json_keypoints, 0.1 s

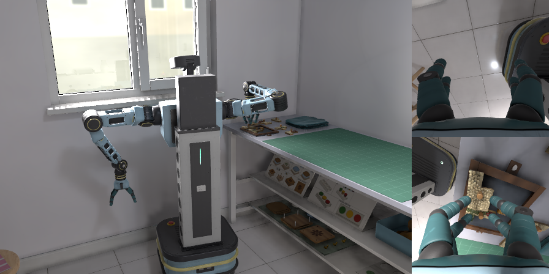R 253 -438 816, -8 -2 -100, 49 -87 -2, 31, tips 19 -23 131, 19 24 131, -19 23 131, -19 -23 131. L 101 394 458, 0 0 -100, 0 -100 0, 112, tips 19 66 131, 19 -66 131, -19 -66 131, -19 66 131. Base. Camera -1837 407 1365, 93 -24 -28, -26 -97 -2
{"right": {"points": [262.5, -435.8, 935.6, 240.7, -415.6, 816.6, 265.7, -459.7, 815.4], "thumb": [18.6, -23.4, 131.1], "index": [18.6, 23.6, 131.0], "middle": [-18.6, 23.4, 130.6], "ring": [-18.6, -23.4, 130.8]}, "left": {"points": [100.6, 394.1, 577.6, 100.5, 328.2, 457.6, 100.5, 459.9, 457.5], "thumb": [18.6, 66.1, 131.1], "index": [18.6, -66.1, 131.0], "middle": [-18.6, -66.1, 131.0], "ring": [-18.6, 66.1, 131.0]}, "base": [0.0, 0.0, 0.000]}

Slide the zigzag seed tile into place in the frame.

{"right": {"points": [262.5, -434.8, 930.4, 241.3, -417.8, 811.5, 263.0, -456.0, 810.2], "thumb": [18.6, -18.4, 131.1], "index": [18.6, 18.6, 131.0], "middle": [-18.6, 19.4, 130.6], "ring": [-18.6, -19.4, 130.9]}}
